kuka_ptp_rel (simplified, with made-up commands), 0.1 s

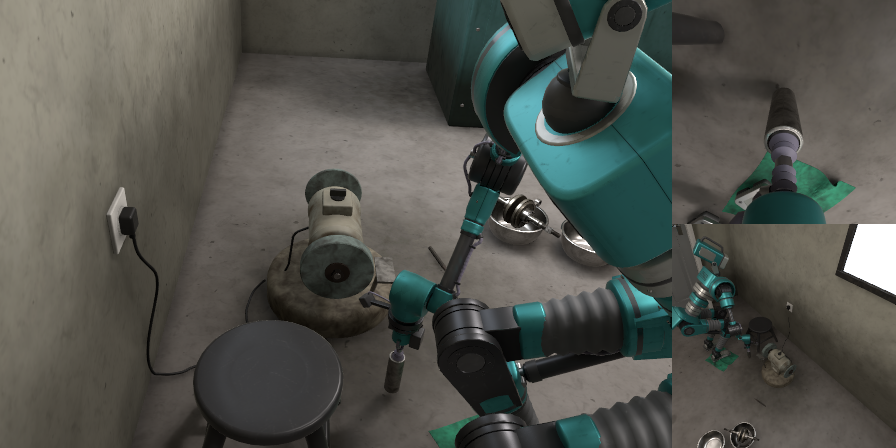R joints 31 43 -57 80 14 -37 -100, 222 -301 125, 0 -1 -100, -42 -91 1, 0. Torso joints 89. Camera 440 532 1062, -6 -81 -58, -100 3 7

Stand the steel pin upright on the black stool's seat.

; hold
